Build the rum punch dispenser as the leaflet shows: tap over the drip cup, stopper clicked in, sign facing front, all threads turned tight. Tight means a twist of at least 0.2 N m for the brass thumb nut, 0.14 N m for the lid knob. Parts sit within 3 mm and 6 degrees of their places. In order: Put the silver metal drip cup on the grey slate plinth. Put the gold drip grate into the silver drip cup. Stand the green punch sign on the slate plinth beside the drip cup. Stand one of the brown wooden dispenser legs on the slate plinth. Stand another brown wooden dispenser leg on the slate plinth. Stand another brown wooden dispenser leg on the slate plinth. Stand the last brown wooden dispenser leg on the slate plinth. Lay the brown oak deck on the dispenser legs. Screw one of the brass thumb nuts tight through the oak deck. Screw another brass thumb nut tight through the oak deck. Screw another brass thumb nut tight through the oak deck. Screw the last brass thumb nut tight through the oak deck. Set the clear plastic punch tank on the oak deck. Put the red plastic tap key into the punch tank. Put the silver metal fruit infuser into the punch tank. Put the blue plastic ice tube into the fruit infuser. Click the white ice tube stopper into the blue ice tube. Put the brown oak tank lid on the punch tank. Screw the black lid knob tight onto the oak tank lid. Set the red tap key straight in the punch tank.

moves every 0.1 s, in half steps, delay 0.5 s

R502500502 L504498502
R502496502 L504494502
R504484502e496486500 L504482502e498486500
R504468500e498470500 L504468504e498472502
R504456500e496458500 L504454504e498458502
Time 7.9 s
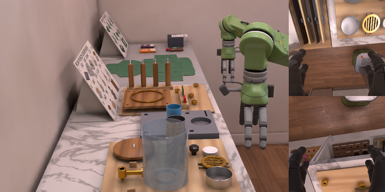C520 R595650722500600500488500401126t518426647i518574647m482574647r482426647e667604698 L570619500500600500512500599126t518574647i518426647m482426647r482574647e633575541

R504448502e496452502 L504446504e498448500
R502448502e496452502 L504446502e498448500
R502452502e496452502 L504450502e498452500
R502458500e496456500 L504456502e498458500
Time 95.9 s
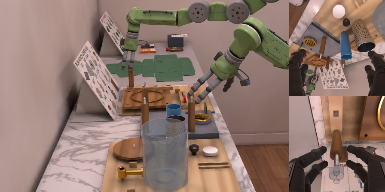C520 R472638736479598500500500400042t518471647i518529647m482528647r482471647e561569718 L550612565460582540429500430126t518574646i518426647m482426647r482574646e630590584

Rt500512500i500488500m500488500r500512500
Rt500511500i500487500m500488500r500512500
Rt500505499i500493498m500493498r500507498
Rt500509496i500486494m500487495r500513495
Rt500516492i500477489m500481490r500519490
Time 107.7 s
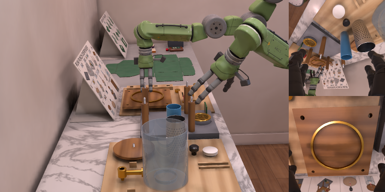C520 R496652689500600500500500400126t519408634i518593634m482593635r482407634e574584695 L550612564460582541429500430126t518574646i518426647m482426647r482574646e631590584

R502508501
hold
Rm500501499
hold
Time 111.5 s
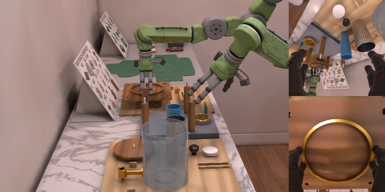C520 R496651689500600500500500400126t519422644i518581643m482581642r482422644e574584695 L549612565460582541429500430126t518574646i518426647m482426647r482574646e631590584

R528428480500502500500
R535408479
R541400470500502500500e524470487
R543402456e519472481
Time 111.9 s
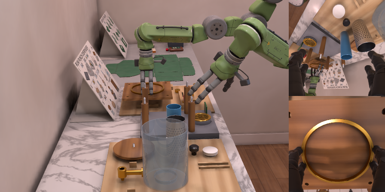C520 R498646687500600500500500400126t519422644i518581643m482581642r482422644e575583694 L549611565460582541429500430126t518574646i518426647m482426647r482574646e631590584

R541418434
R536438411
R532462394t499518505m500477507e504480455
R527478384501498498500e497490448
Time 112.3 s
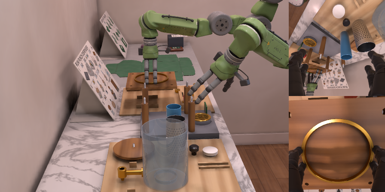C520 R505628681499600500498500400126t519422644i518581643m482581642r482422644e581578692 L550611565460582541429500430126t518574646i518426647m482426647r482574646e631590584

R525492384
R522498387
R520504399498498499500e489504449 Le498498499
R515506410
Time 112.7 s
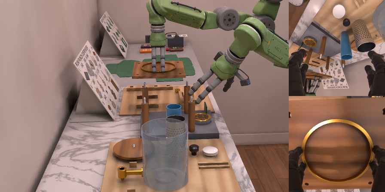C520 R512617665499600500498500400126t519422644i518581643m482581642r482422644e585573685 L550611565460582540429500430126t518574646i518426647m482426647r482574646e631589584

R514506426
R510504442
R508504460498498499500
R506500477
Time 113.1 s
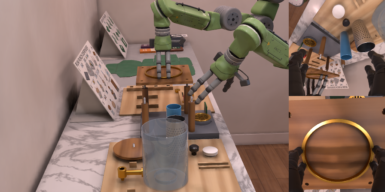C520 R516618640500600501499501400126t519422644i518581643m482581642r482422644e584572673 L549612564460582541429500430126t518574646i518426647m482426647r482574646e631589584

R504498489
R503496499499500502500
hold
hold
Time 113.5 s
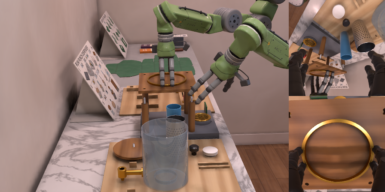C520 R517620626500600501500501400126t519422644i518581643m482581642r482422644e582571666 L550612564460582541429500430126t518574646i518426647m482426647r482574646e631589584

R503496503
hold
hold
R502496505
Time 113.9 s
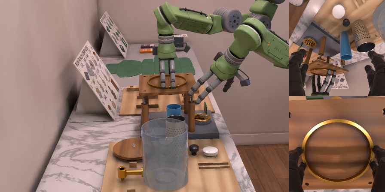C520 R517620625500600501500501400126t519422644i518581643m482581642r482422644e582571665 L550612564460582541429500430126t518574646i518426647m482426647r482574646e631589584

hold
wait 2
R503500503
R503508503
R501514503
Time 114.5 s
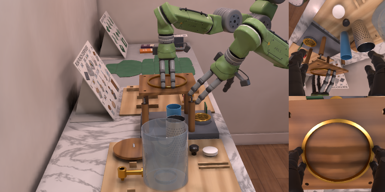C520 R517620625500600501500501400126t519422644i518581643m482581642r482422644e582571665 L550612564460582541429500430126t518574646i518426647m482426647r482574646e631589584

R501516504
R501516503
R503518503
R503518503499500502500t499519506i501472508m501478507r501529508
R503518503
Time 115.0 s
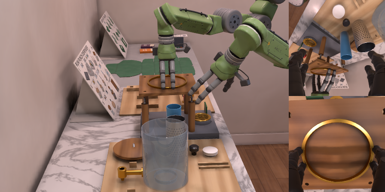C520 R517622625500600501500501400126t519422644i518581643m482581642r482422644e582573665 L550612564460582541429500430126t518574646i518426647m482426647r482574646e631589584

R504514501
R503508503
R503502503
hold
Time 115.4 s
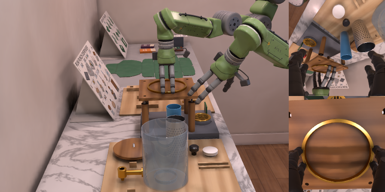C520 R517627625500600501500501400126t519422644i518581643m482581642r482422644e583576666 L550612564460582541429500430126t518574646i518426647m482426647r482574646e631589584

hold
R503500503t499513504i501479507m501483506r501521506
Rt500504502i500493503m500494503r500507503
Rt500499500i500501500m500501500r500499500
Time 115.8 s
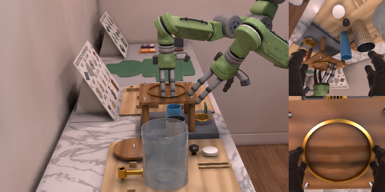C520 R517630625499600501500501400126t519422644i518582642m482582642r482422645e583577666 L550612564460582541429500430126t518574646i518426647m482426647r482574646e631589584

R501498503t500499499i500501499m500501499r500499499
Rt500499499i500502499m500502499r500499499
Rt500498498i500502498m500502498r500498498
R503492503t500493495i500505496m500506495r500493495
R503484503t500490493i500506495m500508494r500490493
R503474503t500492495m500506496
R503468503m500502499
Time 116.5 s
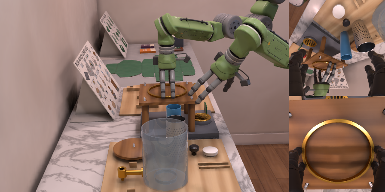C520 R517630625499600501500501400126t519420643i518584641m482583641r482420643e583577666 L550612564460582541429500430126t518574646i518426647m482426647r482574646e631589584

R503474503
R502482501
hold
R501496503
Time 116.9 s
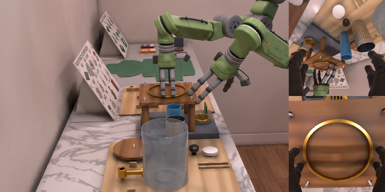C520 R517628625499600500501500400126t519412638i518589637m482590636r482413638e583576666 L550612564460582541429500430126t518574646i518426647m482426647r482574646e631589584

hold
hold
B500503500
B501512500
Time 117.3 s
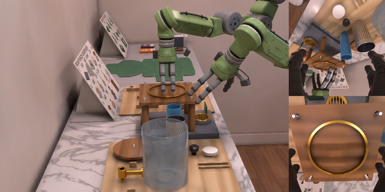C520 R517623625499600500500500400126t519410636i518591636m482590636r482410636e582573666 L550612564460582541429500430126t518574646i518426647m482426647r482574646e631589584

B503524500
B504536501
B505544501
B505549501
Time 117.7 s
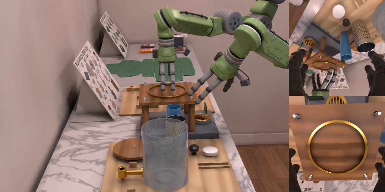C520 R517623625499600500500500400126t519410636i518591636m482590636r482410636e582573665 L550611564460582541429500430126t518574646i518426647m482426647r482574646e631589584

B505550501
B505547501
B504541501
B503531500
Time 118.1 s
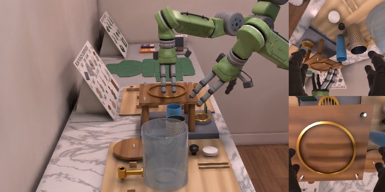C520 R518623612499600500501500400126t519410636i518591636m482590636r482410636e583573651 L551611551460582540429500430126t518574646i518426647m482426647r482574646e632589570

B502519500
B501508500
hold
hold
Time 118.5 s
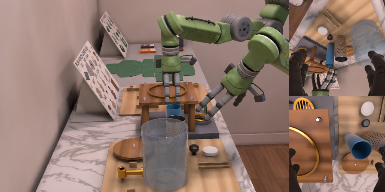C520 R520624589499600501501501400126t519410636i518591636m482590636r482410636e585573631 L553612528460582541429500429126t518574646i518426647m482426647r482574646e634589549

hold
hold
hold
hold
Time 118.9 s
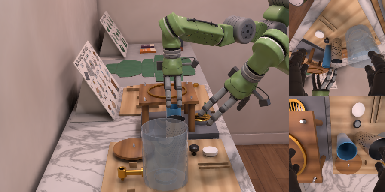C520 R520624585499600500501500400126t519410636i518591636m482590636r482410636e585573626 L553611525460582540429500429126t518574646i518426647m482426647r482574646e634589544

hold
hold
hold
E497500
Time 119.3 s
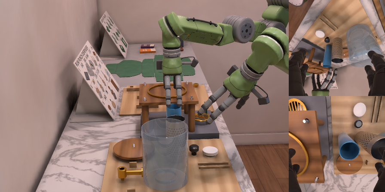C520 R520623585499600500501500400126t519410636i518591636m482590636r482410636e585573626 L553611524460582540429500429126t518574646i518426647m482426647r482574646e634589544

E479500
E452500
E429500
E422500
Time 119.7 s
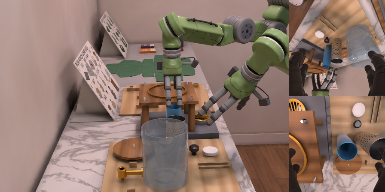C520 R520623585499600500501500400126t519410636i518591636m482590636r482410636e585573626 L553611524460582540429500429126t518574646i518426647m482426647r482574646e634589544

E439500
hold
hold
hold
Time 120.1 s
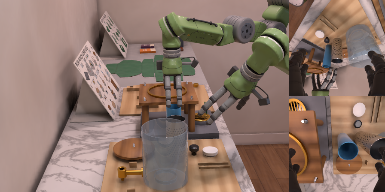C520 R520623585499600501501501400126t519410636i518591636m482590636r482410636e585573626 L553612524460582540429500429126t518574646i518426647m482426647r482574646e634589544

hold
hold
hold
Rt500502501i500499500 L502498502
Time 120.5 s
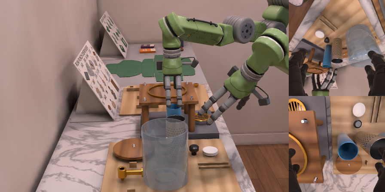C520 R520623585499600500501500400126t519410636i518591636m482590636r482410636e585573626 L553611524460582540429500429126t518574646i518426647m482426647r482574646e634589544

R502498512t500508505i500494504m500494504r500506504
R502496524500502500500t500513508i500488508m500488508r500511508
R505496542500506500500m500488508r500511508
R505496560500508498500t500509506i500489507m500489507r500511507
R505494582500510498500t500507503i500489504m500489504r500513504
R506494600500512498500t500506502i500489503m500488503r500513503
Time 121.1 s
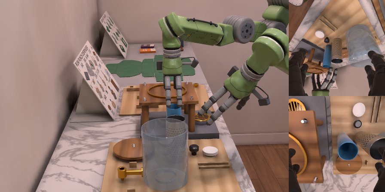C520 R520623585499600501501501400126t519411637i518590636m482590636r482410636e585573626 L553612524460582540429500429126t518574646i518426647m482426647r482574646e634589544

R508496612500514498500t500506500i500490501m500490501r500511501
R506498616500516498500t500505500i500489501m500489500r500511500
R506498618500516498500t500505500i500487500m500488500r500512500
R506500618500516498500t500507500i500488500m500488500r500512500
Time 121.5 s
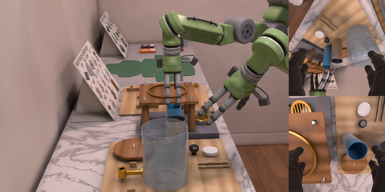C520 R521623597500600500495500400126t519425646i518576645m482576645r482425645e588575633 L553612524460582541429500429126t518574646i518426647m482426647r482574646e634589544

R508502618500518498500t500510500i500488500m500488500r500512500
R508504618500520498500t500509500i500488500m500488500r500512500
R508506616502520498500t500509500i500488500m500488500r500512500
R510508616502520498500t500508500i500488500m500488500r500512500
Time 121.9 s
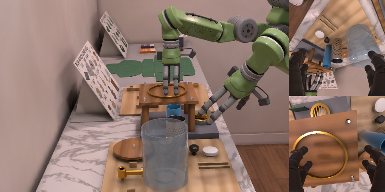C520 R522622621501600500484500401112t519433647i518561647m482561647r482440647e593577645 L553611524460582540429500429126t518574646i518426647m482426647r482574646e634589544

R510512616502520498500t500509500i500488500m500488500r500512500
R510514616500522500500t500510500i500488500m500488500r500512500
R510518614500524500500t500510500i500489500m500490500r500505500
R512522612502526500500t500510500i500495500m500495500r500505500
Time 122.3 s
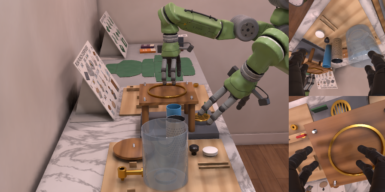C520 R523623643502600499472499404089t519443647i518548647m482548647r482453647e597578655 L553611524460582540429500429126t518574646i518426647m482426647r482574646e634589544

R512528612502526500500t500511500i500496500m500496500r500504500
R512532610502528502500t500512500m500498500
R514538608502530502500t500503500i500492499m500492499r500507499
R514544604504532502500t500501500i500499500m500499500r500501500
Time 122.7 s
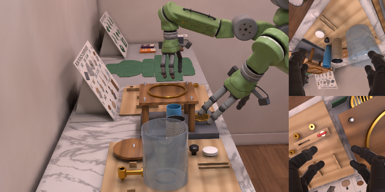C520 R525626668502600498457499410064t519455647i518535647m482534647r482467647e599579664 L553611524460582540429500429126t518574646i518426647m482426647r482574646e634589544

R514548600504532502500t500503500i500498500m500498500r500502500
R514548592504530502500i500503500m500503500r500498500
R513546580502528502500t500503500i500502500
R511542566502526502500
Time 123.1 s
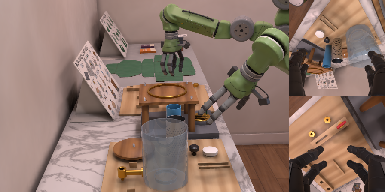C520 R527632692502600498440499420045t519468647i518530647m482529647r482471647e599583673 L553611524460582540429500429126t518574646i518426647m482426647r482574646e634589544

R509534550502522502500
R509526538502516502500
R506518526502510500500
R504510514502506500500
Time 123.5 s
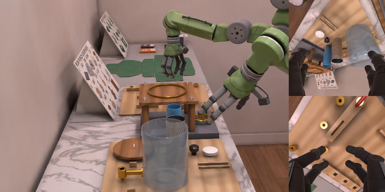C520 R530643713501600499423500436041t519471647i518528646m482528646r482472646e598587680 L553611524460582540429500429126t518574646i518426647m482426647r482574646e634589544

hold
R502500500
R502498500
hold
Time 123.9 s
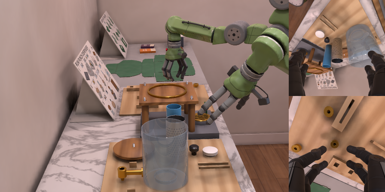C520 R532650724500600499415500448042t519471647i518529646m482529646r482471646e597589685 L553611524460582540429500429126t518574646i518426647m482426647r482574646e634589544

hold
hold
R502498496
R502498494
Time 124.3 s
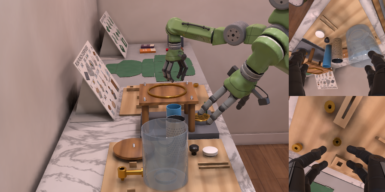C520 R532651725500600500414500450042t519471647i518529646m482529646r482471646e597590685 L553611524460582540429500429126t518574646i518426647m482426647r482574646e634589544

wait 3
R502506500e498492500
R502518500
R502532500
R504544500502502502500
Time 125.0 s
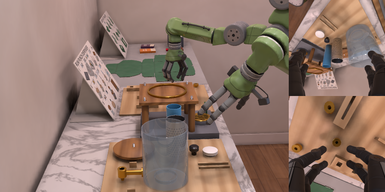C520 R532651725500600500414500450042t519471647i518529646m482529646r482471646e598590685 L553611524460582540429500429126t518574646i518426647m482426647r482574646e634589544

R502544500
R502540500
R502526500
R502516500
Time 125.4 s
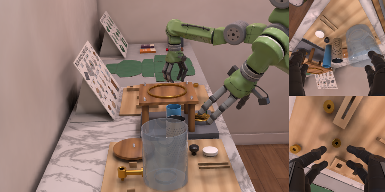C520 R532655725501600499414500450042t519471647i518529646m482529646r482471646e597590685 L553612524460582540429500429126t518574646i518426647m482426647r482574646e634589544

R502506500
hold
hold
R502498498t500506499i500495500m500495500r500505500
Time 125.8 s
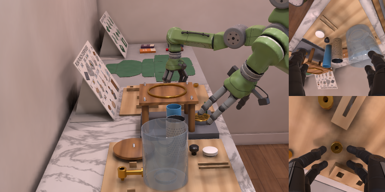C520 R532664725500600500413500450042t519471647i518529646m482529646r482471646e597593685 L553611524460582540429500429126t518574646i518426647m482426647r482574646e634589544

Rt500512499i500489500m500489500r500511500
Rt500512500i500489500m500488500r500511500
Rt500501500i500499500m500499500r500501500
Rt500505498i500492497m500492497r500508497
Rt500513494i500480491m500482492r500519492
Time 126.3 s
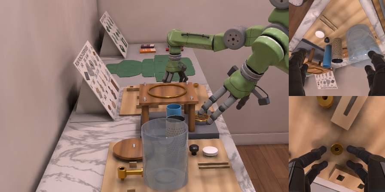C520 R532665725500600500413500450040t519472647i518528646m482528646r482472646e597594685 L553611524460582540429500429126t518574646i518426647m482426647r482574646e634589544

Rt500523490i500467485m500468485r500532485
Rm500475488r500525488
R502494500t500522490m500483492r500516492
R502490500m500484492
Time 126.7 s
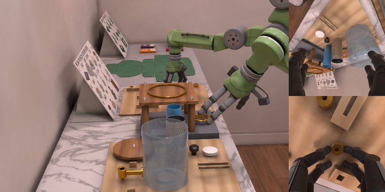C520 R532665725500600500413500450022t519481646i518519646m482517645r482483645e597594685 L553611524460582540429500429126t518574646i518426647m482426647r482574646e634589544

R504482500
R504472498
R502466498
R502464500
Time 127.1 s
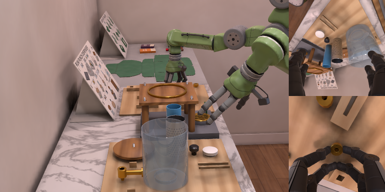C520 R532665725500600500413500450019t519483645i518518645m482505641r482495641e598594685 L553611524460582540429500429126t518574646i518426647m482426647r482574646e634589544

R502468500
R502478500
R502486500
hold
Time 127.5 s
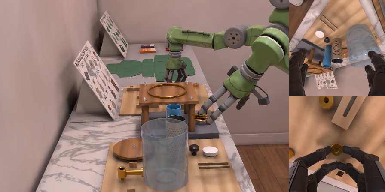C520 R532660725499600500413500450019t519483645i518518646m482505641r482495641e598592684 L553611524460582540429500429126t518574646i518426647m482426647r482574646e634589544

hold
hold
hold
R502492490500494500500
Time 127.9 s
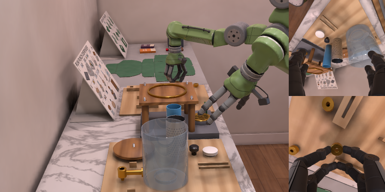C520 R532655725499600500413500450019t519483645i518518646m482505641r482495641e598590684 L553611524460582540429500429126t518574646i518426647m482426647r482574646e634589544

R498486480500486500500
R493476464500472500500
R491466448498460500500
R487456428498444500500
R482448412500432500500
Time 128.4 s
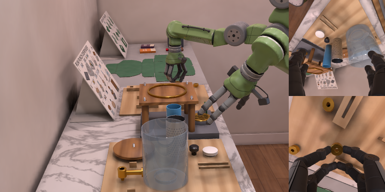C520 R532654724500600500414500449019t519483645i518518646m482505641r482495641e598590684 L553611524460582540429500429126t518574646i518426647m482426647r482574646e634589544

R480446400500424500500
R480446396500420500500
R480448394498416500500
R478452392498416500500
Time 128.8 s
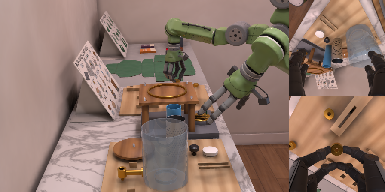C520 R529648714500600500433500426019t519483645i518518646m482505641r482495641e599589679 L553611525460582540429500429126t518574646i518426647m482426647r482574646e634589544

R478454392498414500500
R478458392498414500500
R478460390498414500500
R478464388500412500500
